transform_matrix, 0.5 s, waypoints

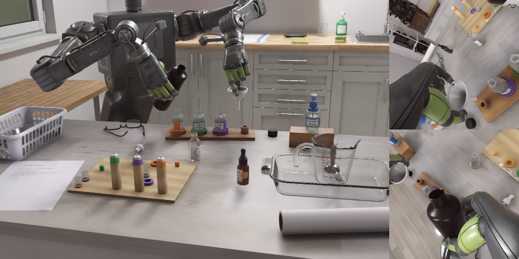R 467 -82 175, -38 70 -60, 76 -13 -63, 48, tips 13 16 124, 21 79 125, 4 80 125, -13 77 122, -28 76 109. L 594 87 161, 19 19 -96, -71 70 0, 36, tips 15 -12 124, 15 -82 125, 6 -44 67, -9 -40 59, -21 -40 53. Base. Camera 1732 -747 512, -81 48 -32, 52 86 -3
right matrix: 0.522 0.764 -0.378 0.467 0.698 -0.128 0.705 -0.082 0.490 -0.632 -0.600 0.175; gripper: 0.048; thumb: 0.013 0.016 0.124; index: 0.021 0.079 0.125; middle: 0.004 0.080 0.125; ring: -0.013 0.077 0.122; little: -0.028 0.076 0.109
left matrix: -0.674 -0.714 0.188 0.594 -0.690 0.700 0.186 0.087 -0.264 -0.004 -0.964 0.161; gripper: 0.036; thumb: 0.015 -0.012 0.124; index: 0.015 -0.082 0.125; middle: 0.006 -0.044 0.067; ring: -0.009 -0.040 0.059; little: -0.021 -0.040 0.053
base: 0.000 0.000 0.000

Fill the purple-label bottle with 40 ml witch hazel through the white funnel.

right matrix: 0.523 0.763 -0.379 0.467 0.698 -0.128 0.705 -0.083 0.489 -0.633 -0.600 0.175; gripper: 0.034; thumb: 0.018 0.064 0.105; index: 0.020 0.051 0.119; middle: 0.004 0.064 0.120; ring: -0.011 0.070 0.120
left matrix: -0.684 -0.705 0.187 0.566 -0.680 0.709 0.186 0.044 -0.263 0.000 -0.965 0.178; gripper: 0.021; thumb: 0.016 -0.028 0.123; index: 0.016 -0.067 0.123; middle: 0.006 -0.045 0.063; ring: -0.010 -0.041 0.057; little: -0.021 -0.041 0.051
